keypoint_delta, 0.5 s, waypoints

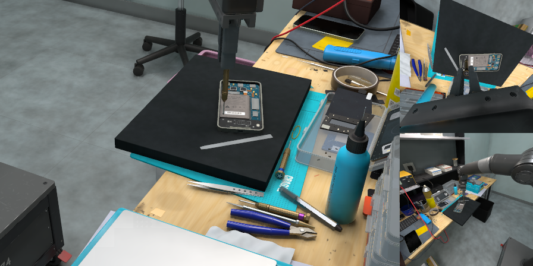R 54 390 767, 0 100 1, -18 -1 98, 13. Camera 532, 2 57 82, 100 -4 0

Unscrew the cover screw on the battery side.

R501511499499499505501499496
